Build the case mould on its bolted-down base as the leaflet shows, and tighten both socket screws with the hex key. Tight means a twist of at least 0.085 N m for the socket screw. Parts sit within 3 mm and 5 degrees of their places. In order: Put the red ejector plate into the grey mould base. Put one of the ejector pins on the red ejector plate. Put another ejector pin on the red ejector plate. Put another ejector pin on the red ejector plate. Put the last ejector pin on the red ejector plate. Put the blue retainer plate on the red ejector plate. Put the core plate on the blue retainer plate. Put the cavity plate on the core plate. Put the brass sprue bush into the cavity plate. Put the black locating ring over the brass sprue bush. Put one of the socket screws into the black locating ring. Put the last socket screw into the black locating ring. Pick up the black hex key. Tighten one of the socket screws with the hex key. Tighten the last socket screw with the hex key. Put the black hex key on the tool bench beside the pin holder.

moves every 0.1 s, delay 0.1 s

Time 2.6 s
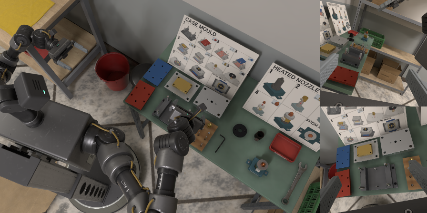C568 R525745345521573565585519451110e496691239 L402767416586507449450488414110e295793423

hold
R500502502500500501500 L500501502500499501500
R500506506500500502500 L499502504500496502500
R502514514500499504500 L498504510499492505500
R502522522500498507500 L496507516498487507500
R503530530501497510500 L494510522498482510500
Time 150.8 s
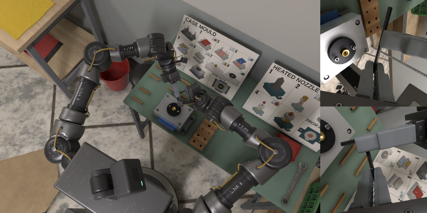C568 R527780382471571564471429564005e590717294 L516781375529570435529429436004e436725393

hold
hold
R500500499
R502497496
R504492492500500501500 L500499499
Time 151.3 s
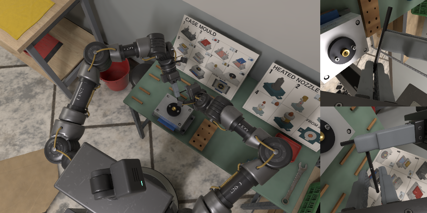C568 R527780382471571564471429564018e590717294 L516781375529570435529429436004e436725393

R507485485499503503500
R510482480497507506500
R510486480493513511500 L499501500502498502500
R509493484491517515500 L498504500504496504500
R509496487490520518500 L497509500508494506500
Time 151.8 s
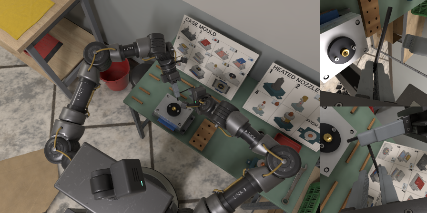C568 R530773375471571564484430570018e593714287 L516781375528571436530430436004e436725393

R509498488489520518500e506498488 L495513499512491509500
R509497487489521518500 L494515499516488512500
R508497486490521518500 L492516499518486515500
R508496486490520518500 L491518499519485516500
R509497487490520518500 L491518499520484516500e516480489
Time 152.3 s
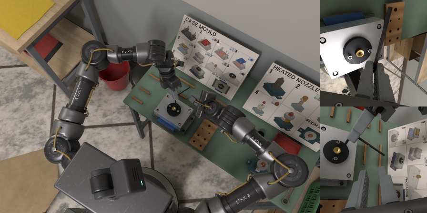C568 R535772368471573562532447578018e597713280 L513788375524588458553453430004e435722393

R509497487490521518500 L491517499520485515500e522475484
R508497486489521518500 L491515499519486515500e527474480
R508497486489520518500 L492513499515488512500e527482481
R508497487490520518500 L494510499511491509500e523487483
R508498488490520518500 L496511500507495506500e515493489
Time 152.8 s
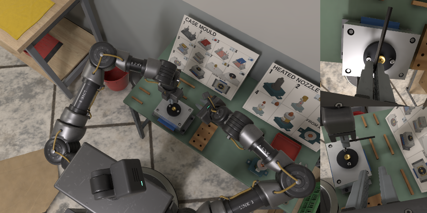C568 R539770361469575559572478566018e601714273 L509797374505600494578492438004e446712385

R508497488490520517500 L498510500503498503500e509497494
R508496488489520517500 L499507500e503499498
R508496487489521518500
R508496487490521518500
R508497487490520518500
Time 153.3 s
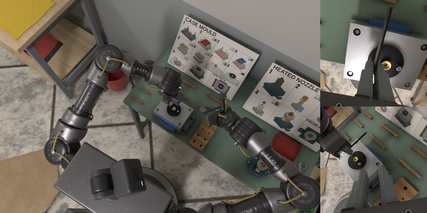C568 R544768354466575557592515535018e604716265 L508801374500600500581500442004e450710382

R508497487490520518500
R508497487490521518500
R508497487489520518500e504501482
R508497487489520518500
R508496488490520518500
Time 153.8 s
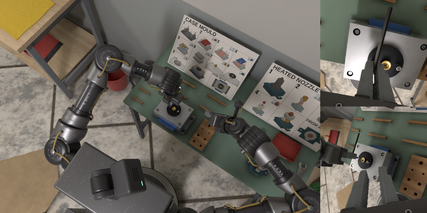C568 R548767348463574557588548495018e607719256 L508801374500600500581500442004e450710382

R508496487490521518500
R508496487490521518500
R508496488490520517500
R507497489491517515500
R506498491492514513500
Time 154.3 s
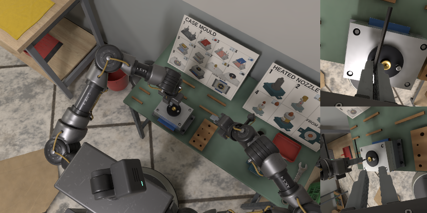C568 R552765341461571558559568456018e609721246 L508801374500600500581500442004e450710382

R504499494494510509500
R502499497497507505500
R500499498499503503500
R500499499499501501500
hold
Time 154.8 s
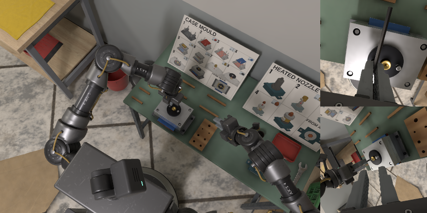C568 R554764338460571558540571442018e610723242 L508801374500600500581500442004e450710382

R500500500500500500500
hold
hold
hold
L499501500
L499502500500499500500
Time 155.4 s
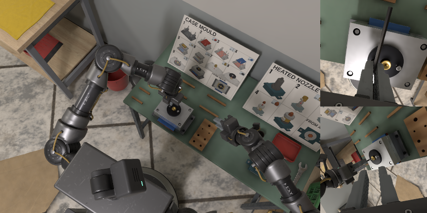C568 R554764338460571558540571442018e610723242 L508801374500600500581500442004e450710382

L499503500
L500502500
L500502500
L500503500
hold
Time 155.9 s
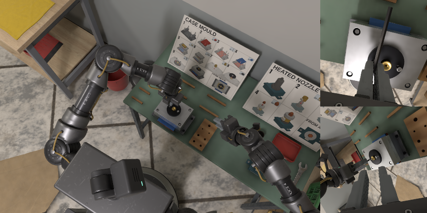C568 R554764338460571558540571442018e610723242 L508802374500600500582500442004e450711382

hold
L500501500500500500540
L500501500500500500540
L500501500500500500540
L500500500500500500540
L499499500500500500540
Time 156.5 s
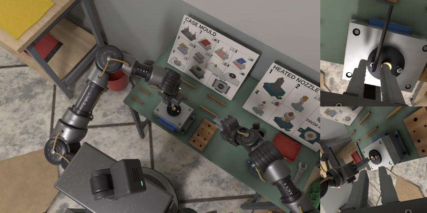C568 R554764338460571558540571442018e610723242 L508802374500600500582500442023e451711382

L499499500500500500528
hold
hold
L503500501
L514500507500498500500
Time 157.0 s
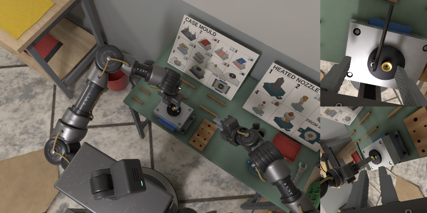C568 R554764338460571558540571442018e610723242 L508802374500600500582500442072e450711382

L527501512500496500500
L536501504500496500500
L538501491501495500500
L530500475501495500500
L517500464501495499500
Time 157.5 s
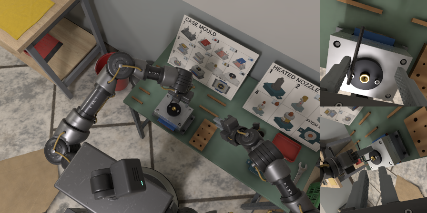C568 R554764338460571558540571442018e610723242 L521803376499600500585500447072e462714375

L498499462500495499500
L482499467500495499500
L468500480500495500500e480491513
L461500495500496500500e473486515
L462500513499495500500e468490519
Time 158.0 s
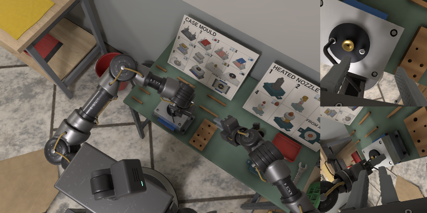C568 R554764338460571558540571442018e610723242 L519803359500600501589500455072e462713375

L469500527499495500500e469495519
L485500538499495501500
L501500542500495501500
L520501536500495501500
L533500525500495500500
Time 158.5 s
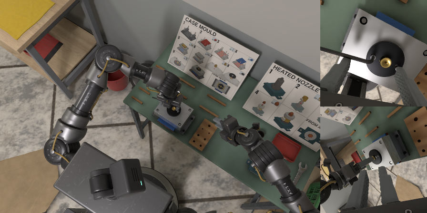C568 R554764338460571558540571442018e610723242 L507802373500600500593500463072e451711382

L540500508501495500500
L540500491501495500500
L530500474501496500500
L517500465500496499500
L498499463500495499500
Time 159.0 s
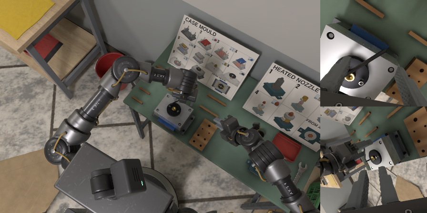C568 R554764338460571558540571442018e610723242 L524803376499600500596501471072e466715373

L481500466500495500500
L467500480500495500500
L460500495500495500500e470494521
L462500514500495500500
L470500528500495500500
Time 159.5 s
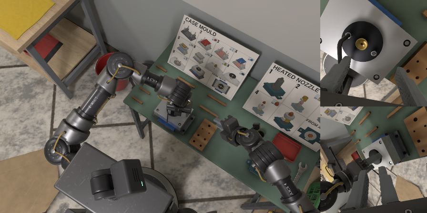C568 R554764338460571558540571442018e610723242 L515803362500600500598500480072e459714378

L485500538499495500500
L501500541499495501500
L520500536500495501500
R501500500 L534500525501495500500
L540500507501495500500
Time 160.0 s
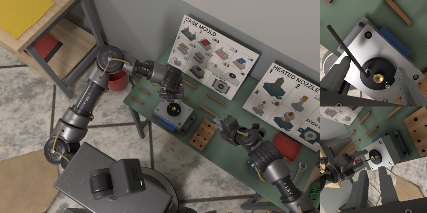C568 R554764338460571558540571442018e610723242 L511803379500600499599500489072e453715383

L539500490500495500500
L529500474500496500500e526500478
L515500465501496499500e515492484
L497499462501495499500e499490497
L480499467500495499500e487493509
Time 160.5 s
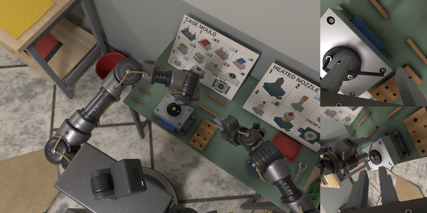C568 R554764338460571558540571442018e610723242 L527803373499600500600501498072e467716372

L466500481500495500500
L460500496500495500500
L462500514499495500500
L470500528499495500500
L485501538499495501500
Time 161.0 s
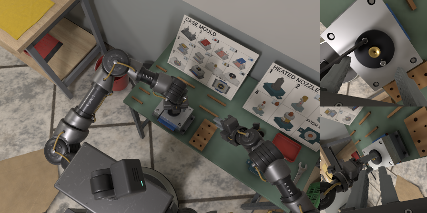C568 R554764338460571558540571442018e610723242 L511803366501600501600499507072e455713380

L502501541500495501500
L520500535500495500500
L533500525500495500500
L539500507501495500500
L539500490501495500500
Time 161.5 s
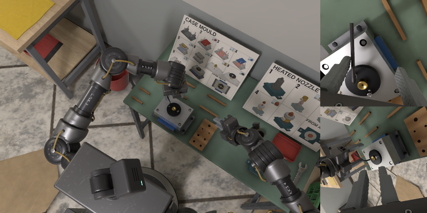C568 R554764338460571558540571442018e610723242 L515803384500600499599500516072e456716381

L529500473501495500500
L515499464500495500500e513497487
L496499463500496499500e497488498
L479499467500496499500e485487508
L465500480500495500500e474492518
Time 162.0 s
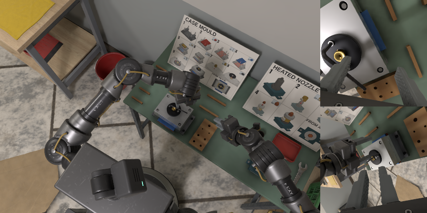C568 R554764338460571558540571442018e610723242 L526803374500600500597501524072e466716373

L459500496500495500500e468495522
L462500515499495500500
L469500529499495500500
L485501539500495501500
L502501542500495501500
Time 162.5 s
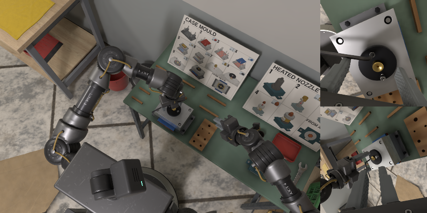C568 R554764338460571558540571442018e610723242 L508803372501600500595499533072e451713383

L521500534500495500500
L533500523500495500500
L539500505500495500500
L538500489501495500500
L528500473501495500500
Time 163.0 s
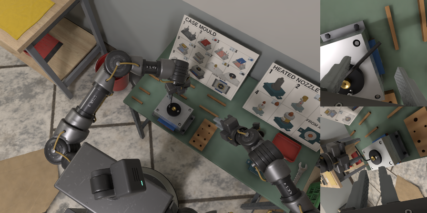C568 R554764338460571558540571442018e610723242 L518803387500600499591500541072e459717379

L513499464501495500500e512497489
L495499462500496499500e495488500
L478499468500495499500e483486509
L464500482500495500500e472491518
L458500497500495500500e467495522
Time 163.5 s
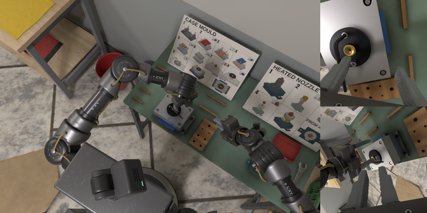C568 R554764338460571558540571442018e610723242 L523803372500600500588500548072e463714375

L461500515499495500500
L470500529499495500500
L486501538499495501500
L500501539500496501500
L505500527500497501500
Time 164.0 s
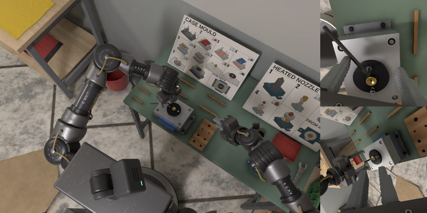C568 R554764338460571558540571442018e610723242 L506803379500600500582500557072e448714385

L503499510500499500500
L500499501
hold
hold
L499500495499499499500
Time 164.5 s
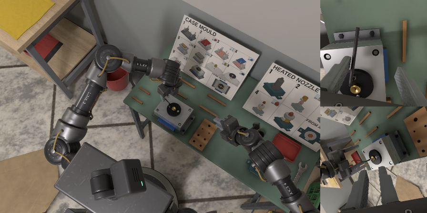C568 R554764338460571558540571442018e610723242 L507803386500600500581500559072e449714385

L499500489497497498495
L497500481495495496500
L496499475494494494495
L496499478494494495500
L498499485496496497495
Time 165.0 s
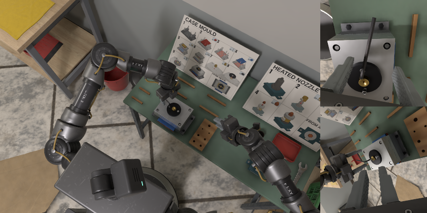C568 R554764338460571558540571442018e610723242 L506803380504600495578500563063e443716388

L500500492498498498500
L500500497499499499495
hold
L499500500500500500495
hold
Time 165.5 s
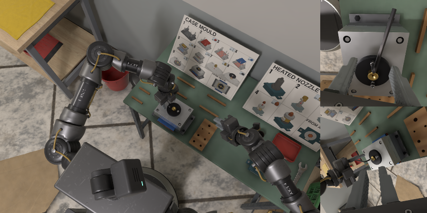C568 R554764338460571558540571442018e610723242 L506803375509599491574499567053e440718390

L500500500500500500495
hold
L500500500500500500495
hold
L500500500500500500495
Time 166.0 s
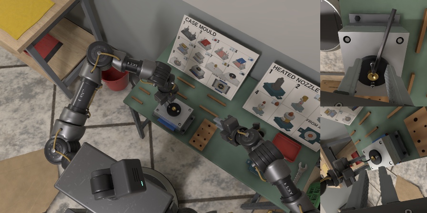C568 R554764338460571558540571442018e610723242 L506803375509599491574499567038e440718390

hold
L500499500500500500495
Le501495498
L499500500500500500495
hold
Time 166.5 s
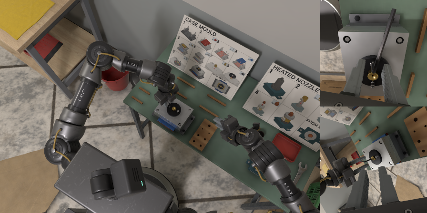C568 R554764338460571558540571442018e610723242 L506803375509599491574499567028e440717389

L500500500500500500495
L500500500
L500500500500500500495
hold
L500500500500500500496
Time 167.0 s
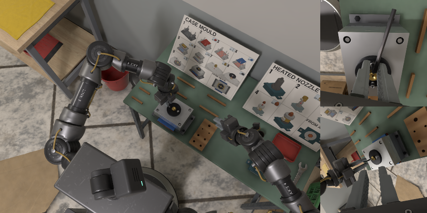C568 R554764338460571558540571442018e610723242 L505803375509599491574499567013e440716389

hold
L500500500500500500497
hold
L500500500500503500500
L501500500500519500500
